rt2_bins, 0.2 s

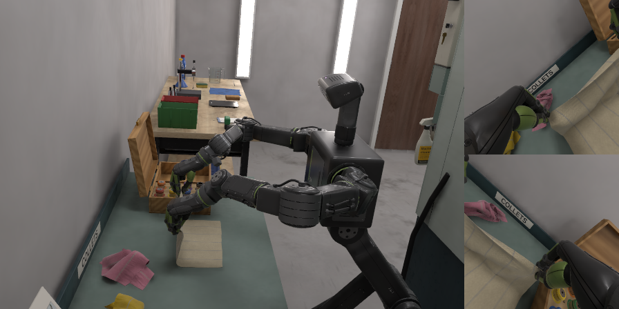R 560 -83 130, 17 2 -98, 98 14 17, 0, tips 14 40 125, 24 47 125, 7 52 126, -10 43 56, -22 42 51. L 554 171 128, 18 -3 -98, -98 13 -18, 0, tips 15 -44 125, 24 -50 126, 6 -48 127, -10 -43 56, -22 -42 51. Base. Camera 484 1286 792, -7 -93 -35, -100 5 7

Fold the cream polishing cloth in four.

0 118 128 122 128 128 128 255 128 128 128 128 128 128 128 128 128 128 128 128 128 128 128 118 127 122 128 128 128 255 128 128 128 128 128 128 128 128 128 128 128 128 128 128 128 128 128 128
